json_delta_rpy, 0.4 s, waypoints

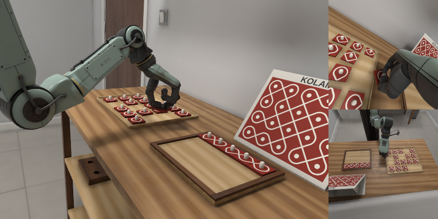R 602 -9 65, 0 0 -100, 88 -47 0, 0, tips 22 42 128, 25 68 130, 8 53 78, -13 51 70. Base. Camera 13 -619 340, 66 68 -31, 73 -68 7

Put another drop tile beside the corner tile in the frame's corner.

{"arm": {"position": {"x": -5.5, "y": -49.5, "z": 16.8}, "rotation": {"roll": 0.0, "pitch": 0.0, "yaw": 16.7}, "thumb": {"thumb_x": 1.0, "thumb_y": 6.1, "thumb_z": -2.0}, "index": {"index_x": 0.4, "index_y": -6.2, "index_z": -2.9}, "middle": {"middle_x": 0.0, "middle_y": 0.7, "middle_z": -2.3}, "ring": {"ring_x": 0.0, "ring_y": 0.4, "ring_z": -2.2}}, "base": {"forward": 0.3, "left": 0.0, "turn_left": 0.0}}
